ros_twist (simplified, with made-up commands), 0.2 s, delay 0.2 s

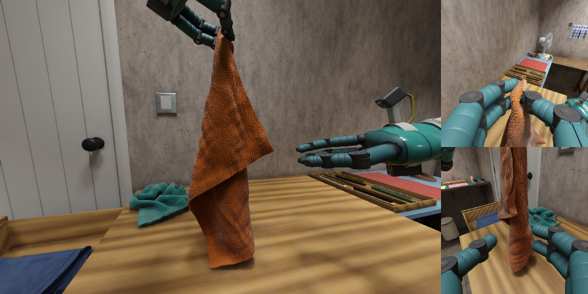R 435 -192 1043, 40 89 -23, 91 -41 -1, 44, tips 0 -31 145, 12 30 146, -12 30 147. L 512 -49 1269, 53 -81 -26, -84 -54 -1, 0, tips 0 9 145, 12 -2 147, -12 0 147. Base. Head -6 9. Camera 201 -9 1100, 98 -10 -15, -10 -99 0

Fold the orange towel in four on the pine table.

right_twist: {linear: {x: 0.014, y: 0.011, z: 0.017}, angular: {x: 0.12, y: -0.05, z: 0.01}}
right_gripper: {position: 0.044}
right_thumb: {thumb_x: 0.000, thumb_y: 0.000, thumb_z: 0.000}
right_index: {index_x: 0.000, index_y: 0.000, index_z: 0.000}
right_middle: {middle_x: 0.000, middle_y: 0.000, middle_z: 0.000}
left_twist: {linear: {x: 0.000, y: 0.000, z: 0.000}, angular: {x: 0.00, y: 0.00, z: 0.00}}
left_gripper: {position: 0.000}
left_thumb: {thumb_x: 0.000, thumb_y: 0.000, thumb_z: 0.000}
left_index: {index_x: 0.000, index_y: 0.000, index_z: 0.000}
left_middle: {middle_x: 0.000, middle_y: 0.000, middle_z: 0.000}
cmd_vel: {linear: {x: 0.000, y: 0.000}, angular: {z: 0.00}}
head: {pan: 0.00, tilt: 0.00}
